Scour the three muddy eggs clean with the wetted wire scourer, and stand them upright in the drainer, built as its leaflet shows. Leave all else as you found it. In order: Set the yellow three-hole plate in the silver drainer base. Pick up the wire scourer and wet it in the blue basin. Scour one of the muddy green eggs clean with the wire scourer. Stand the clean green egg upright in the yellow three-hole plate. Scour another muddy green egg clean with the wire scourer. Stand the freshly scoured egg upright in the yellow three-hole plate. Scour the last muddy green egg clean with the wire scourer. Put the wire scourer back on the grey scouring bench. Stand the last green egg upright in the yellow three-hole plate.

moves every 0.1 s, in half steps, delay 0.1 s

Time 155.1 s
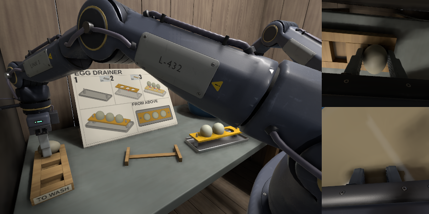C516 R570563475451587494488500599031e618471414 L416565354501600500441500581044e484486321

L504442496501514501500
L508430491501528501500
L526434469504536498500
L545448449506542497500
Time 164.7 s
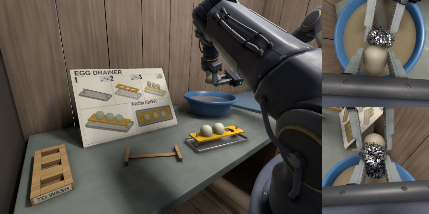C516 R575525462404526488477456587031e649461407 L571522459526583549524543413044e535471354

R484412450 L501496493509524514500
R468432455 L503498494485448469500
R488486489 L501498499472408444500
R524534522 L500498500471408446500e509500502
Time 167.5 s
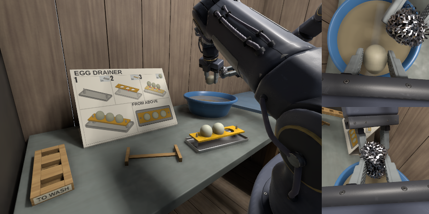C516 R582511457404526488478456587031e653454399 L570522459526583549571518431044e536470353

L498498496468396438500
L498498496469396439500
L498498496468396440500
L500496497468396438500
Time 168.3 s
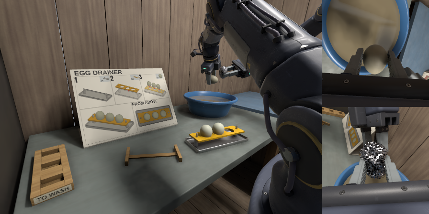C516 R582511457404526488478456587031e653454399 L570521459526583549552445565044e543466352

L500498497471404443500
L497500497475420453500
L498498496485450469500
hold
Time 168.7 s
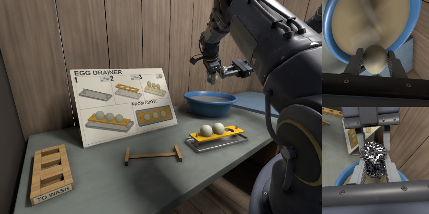C516 R582511457404526488478456587031e653454399 L570521458526583549482454587044e547465352

L500498497500496497500
L500498497
hold
R498496496
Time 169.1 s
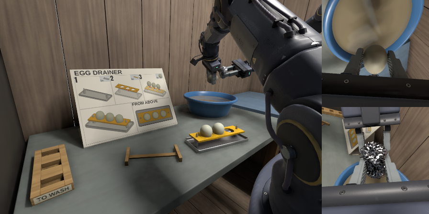C516 R582511457404526488478456587031e653454399 L570521458526583549478456587044e547464351

R488488489
R477482484
R468488484
R466500490
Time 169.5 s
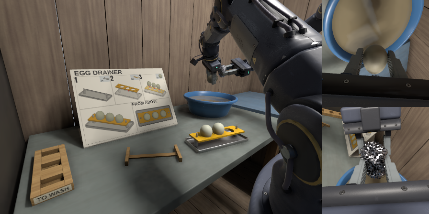C516 R579509455404526488478456587031e652452398 L570521458526583549478456587044e547464351

R472512495
R480516501
R492514503
R499510504
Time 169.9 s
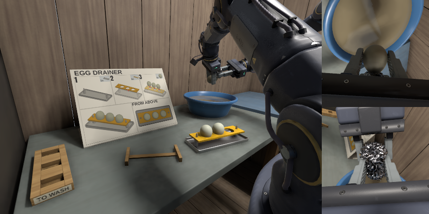C516 R574512455404526488478456587031e651453399 L570522458526583549478456587044e547464351

R507506504e492506509
R510508504
R510516507
R510524512
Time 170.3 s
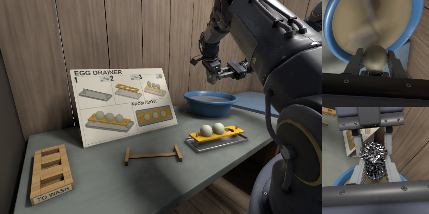C516 R576514456404526488478455587031e650454400 L570522458526583549478456587044e547464351

R506530517
R502534515 L500496497500500500509
R496536513
R493534513
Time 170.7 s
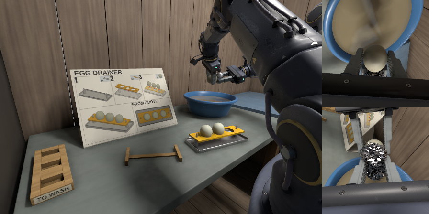C516 R577520460404526488478456587031e650458405 L570521458526583549478456587045e547464351

R486530512 L503498497
R482526508
R480524504
R486518503
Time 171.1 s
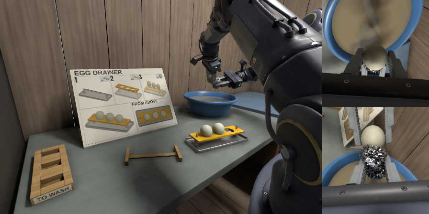C516 R575527463404526488478456587031e648463409 L570521458526583549478456587045e547464351

R509514508
R532512513
R532508510
hold
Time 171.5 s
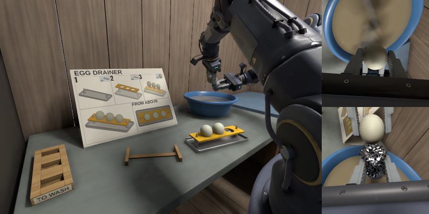C516 R578530465404526489478456587031e648466412 L570521458526583549478456587045e547464352

R500498497
hold
hold
R518462484
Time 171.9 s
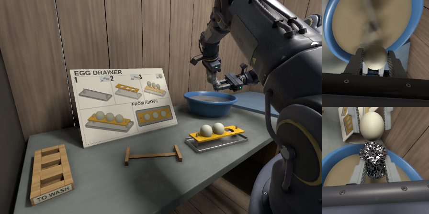C516 R578531465404526488478456587031e649467412 L570521458526583549478456587045e547464352

R528428469
R514414458
R488428457
R469456469
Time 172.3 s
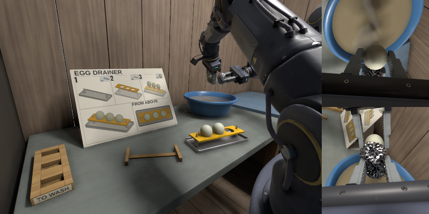C516 R581518460404526489478455587031e651459405 L570521458526583549478456587045e547464352

R467484483
R474502493
R484506496
R494506500
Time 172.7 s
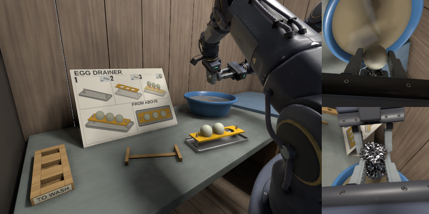C516 R576515457404526488478456587031e650455401 L570522459526583549478456587045e547465352

R501506501
R504510504
R506518508
R503526511
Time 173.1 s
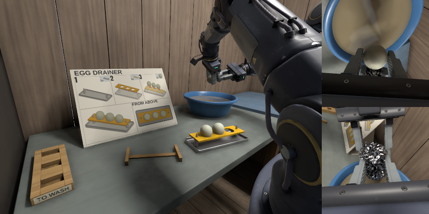C516 R576517458404526488478456587031e650456402 L570521458526583549478456587045e547465352

R501530514
R498530514
R493530513
R486528509
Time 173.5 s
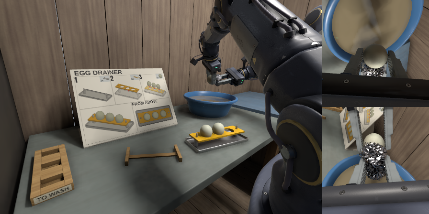C516 R577523461404526488477456587031e649460407 L570521458526583549478456587045e547464352

R483524506
R483520504
R490516505
R512514508
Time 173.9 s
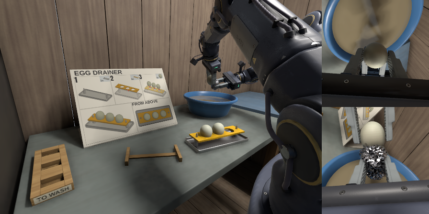C516 R574529463404526488477456587031e648464410 L570521458526583549478456587045e547464351

R533510511
R530506509
R513502504
hold
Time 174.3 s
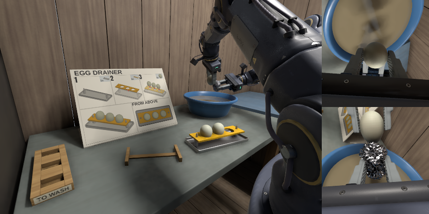C516 R578531466404526488478455587031e649467412 L571521459526583549478456587045e547464352

R500498497
R498496496 L500498497500500500505
R484494491
R471488484 L500498497498494496500
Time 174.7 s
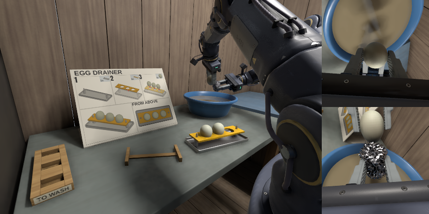C516 R578531466404526489478456587031e649467412 L570521459526583549478456587045e547465352

R485464475 L498498496489460476500
R506436464 L498496496480436463500
R492406447 L501496496494482489505
R468404443 L501498496517552529500
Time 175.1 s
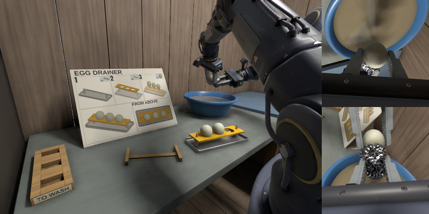C516 R576522460404526489478456587031e649461408 L570521458526583549449469580044e549464351

R485472486 L498500496531594555500
R518556536 L501498499529588551500
R512608558 L501500501506522514500
R483598542 L501498499483448468500
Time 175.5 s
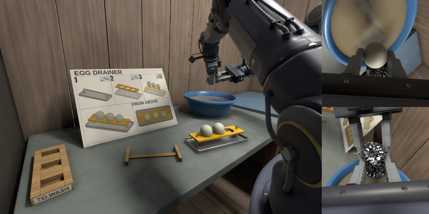C516 R575521461404526489478456587031e649458404 L570522459526583549510447584044e546465352

R491512495 L500494494472406444500
R517420455 L500494494472410447500
R500378435 L501494493494478486500
R469404442 L501500496517550529500
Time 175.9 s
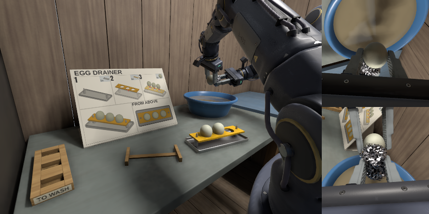C516 R576519459404526489478455587031e649460407 L570521458526583549449469580044e549464351

R484478488 L497502500529592554500
R525548534 L500500500528588553500
R525604558 L501498499508522512500
R498610550 L501496496485450469500
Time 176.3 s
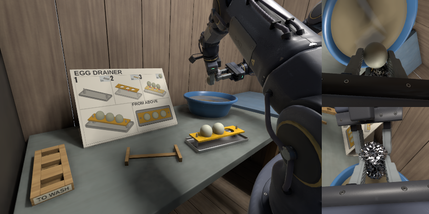C516 R575518459404526489478456587031e650456402 L570522459526583549509447584044e546465352

R493528505 L498496496471408446500
R510432463 L498496496474414449500e511502502
R492386438 L501496493494478486500
R464406442 L500498494517552529500
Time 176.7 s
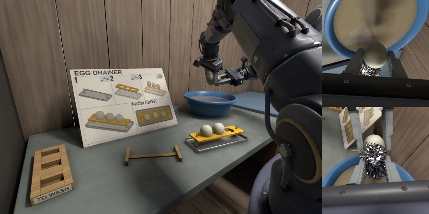C516 R576519459404526489478455587031e650460406 L570521458526583549449469580044e549464351

R482474487 L499500499531594555500
R527546533 L500500500529590554500
R532578548e490554558 L500498500512536522500
R503574535 L501496499492478488500
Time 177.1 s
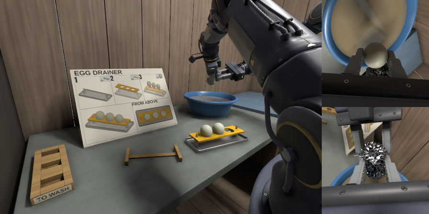C516 R576518459404526489478456587031e650456402 L570522458526583549511447584044e546465352

R482564522 L498494496483446468500
R484556518 L501496496485448469500
R496512502 L501498496497488492500
R508464483 L500498497511532518500
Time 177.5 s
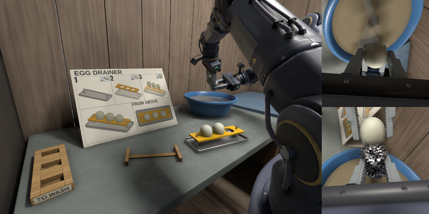C516 R573531464404526488477456587031e647466411 L570521459526583549476457587044e547465352

R516430471 L498498496518556533500
R511426467 L498498496517550529500
R484422455 L500500497500498497500
R461426448 L500498497480438463500
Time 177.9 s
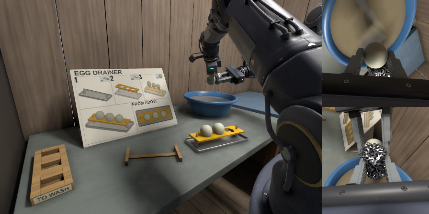C516 R576518459404526489478456587031e649459405 L570521458526583549511447584044e546465352

R488482481 L501498496469406445500
R527550527 L501498499472412447500
R525606558 L500500500495478487500
R495606553 L501498499517552532500
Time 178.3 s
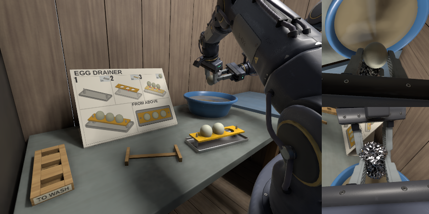C516 R575519459404526489478456587031e649456402 L570522459527583549449469580044e549465352

R493524510 L498494496529592554500
R507428469 L500496494527588550500
R492384438 L500496492508524512500
R466408439 L500498494485450469500
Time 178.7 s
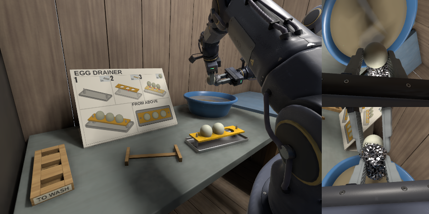C516 R576519459404526489478455587031e649460406 L570521458527583549509447585044e546465352

R488482481 L500500500471408446500
R528550529 L500500500472412447500
R526604557 L501498499492476488500
R492606553 L500496497517552532500
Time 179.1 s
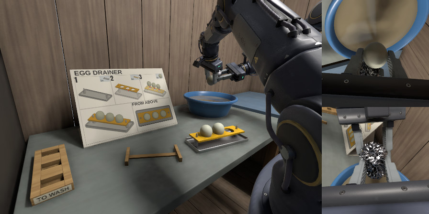C516 R576519459404526489478456587031e650456402 L570522458527583549449469580044e549465352

R491548522 L498496496531594555500
R509468490 L498496496529588551500
R501406452 L503496494506520511500
R478398439 L501498496485448469500e504504504
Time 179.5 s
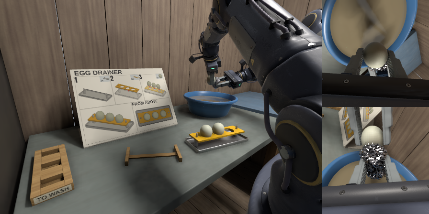C516 R576524462404526488478456587031e649463409 L570521458526583549510447584044e546465351

R489472476 L500500497471406443500
R517566532 L500498497472412447500
R505608554 L501500501492476488500
R473588538 L503496500517550529500
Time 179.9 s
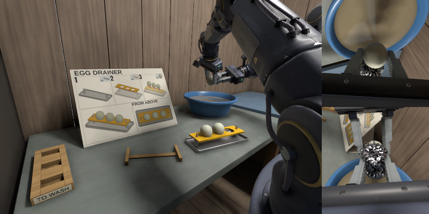C516 R576523461404526489478456587031e649458405 L570522458526583549449469580044e548465352

R476522505 L497496494527586550500
R502476489 L497496494526586548500
R503486497 L503498494526584548500
R486524509 L503500497526582548500
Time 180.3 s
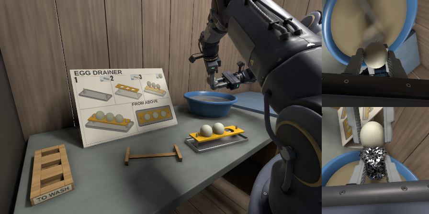C516 R573527463404526489478455587031e648464410 L570521458526583549510447584044e546465352

R492510503 L500502500526582548500
R512472490 L499500499526582548500
R507484495 L500496494526582548500
R488520508 L500498494527584550500
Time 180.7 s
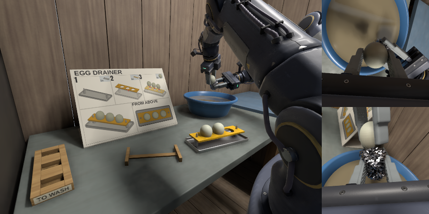C516 R574527463404526489478455587031e648465411 L570521458526583549569448550044e543466352

R493510502 L499502499526582548500
R512476490 L500500500526582548500
R510486493 L503496494525580547500
R490520505e484518518 L501500496526582548500
